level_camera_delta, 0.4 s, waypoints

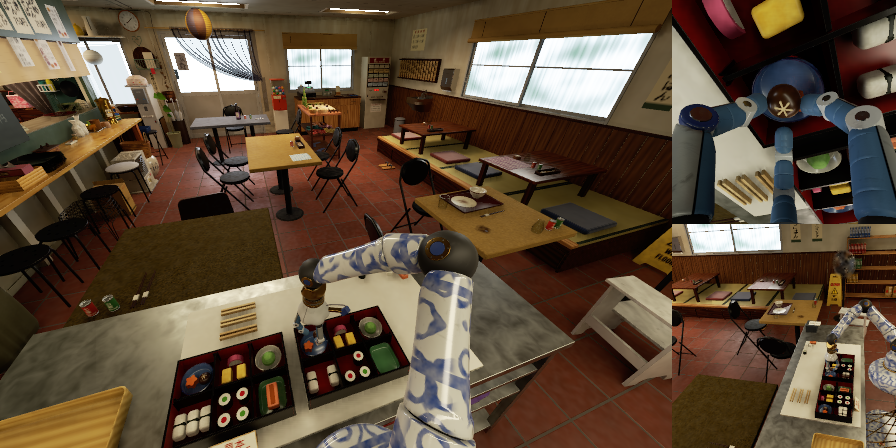R -68 707 471, -4 100 1, -56 -2 -83, 31, tips 0 -25 147, 21 13 147, -19 11 145. Base. Camera 1597, 0 55 84, 100 0 0

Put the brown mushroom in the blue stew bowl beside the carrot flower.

R500508499500500501485t500503499i497496498m500500500 B500500500
